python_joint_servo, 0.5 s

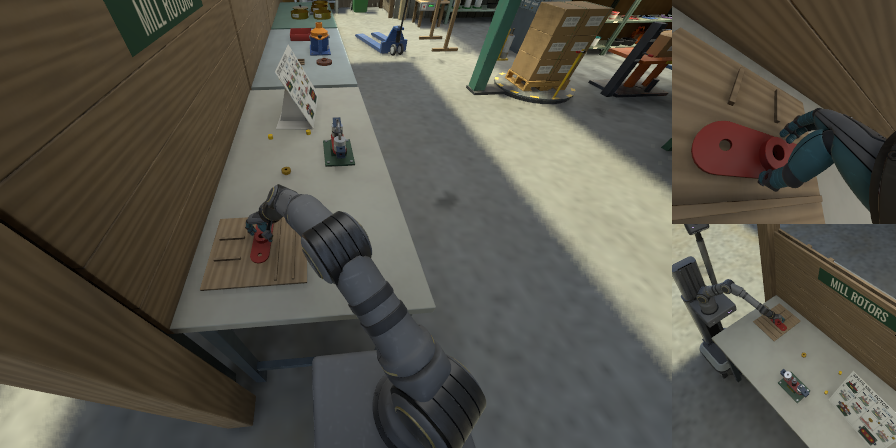R joints -36 52 -13 71 53 34 -67, 550 337 32, 0 0 -100, 52 86 0, 55, tips 13 6 104, 17 73 106, 3 73 105. Torso joints 549. Base. Head -6 49. Camera 18 152 669, 66 -7 -75, -10 -100 0
arm.servo_j([-0.635, 0.910, -0.232, 1.237, 0.929, 0.600, -1.164])
arm.gripper.move(0.055)
arm.move_thumb(0.013, 0.006, 0.104)
arm.move_index(0.017, 0.073, 0.106)
arm.move_middle(0.003, 0.073, 0.105)
torso.move(0.549)
base.move(0.000, 0.000, 0.000)
head.move(-0.098, 0.850)

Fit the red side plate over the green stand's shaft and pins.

arm.servo_j([-0.630, 0.918, -0.226, 1.234, 0.932, 0.593, -1.172])
arm.gripper.move(0.044)
arm.move_thumb(0.013, 0.012, 0.104)
arm.move_index(0.017, 0.069, 0.106)
arm.move_middle(0.003, 0.068, 0.105)
head.move(-0.101, 0.849)
